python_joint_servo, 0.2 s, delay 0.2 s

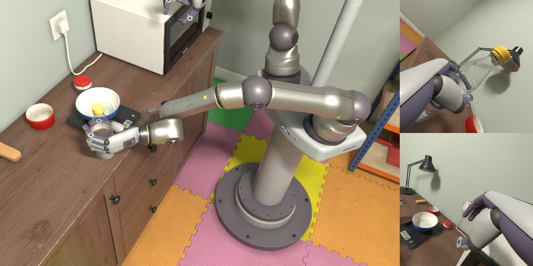R joints -23 -5 134 -101 47 118, 479 -233 341, 47 -2 -88, 79 -44 43, 50, tips 16 18 137, 25 84 138, 6 85 138, -11 30 88. L joints -18 75 59 9 -40 67, 834 -27 140, 65 -76 4, -76 -65 4, 5, tips 16 -40 133, 24 -66 135, 5 -57 134, -13 -65 133. Camera 908 775 997, -33 -58 -75, -91 41 9
right.servo_j([-0.405, -0.085, 2.335, -1.756, 0.823, 2.062])
right.gripper.move(0.050)
right.move_thumb(0.016, 0.018, 0.137)
right.move_index(0.025, 0.084, 0.138)
right.move_middle(0.006, 0.085, 0.138)
right.move_ring(-0.011, 0.030, 0.088)
left.servo_j([-0.309, 1.301, 1.024, 0.156, -0.691, 1.173])
left.gripper.move(0.005)
left.move_thumb(0.016, -0.040, 0.133)
left.move_index(0.024, -0.066, 0.135)
left.move_middle(0.005, -0.057, 0.134)
left.move_ring(-0.013, -0.065, 0.133)

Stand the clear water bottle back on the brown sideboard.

right.servo_j([-0.407, -0.085, 2.334, -1.751, 0.824, 2.059])
right.move_middle(0.005, 0.084, 0.138)
left.servo_j([-0.206, 1.488, 0.648, -0.101, -0.479, 1.377])
left.gripper.move(0.000)
left.move_thumb(0.019, -0.061, 0.126)
left.move_index(0.023, -0.054, 0.132)
left.move_middle(0.005, -0.058, 0.134)
left.move_ring(-0.013, -0.064, 0.132)
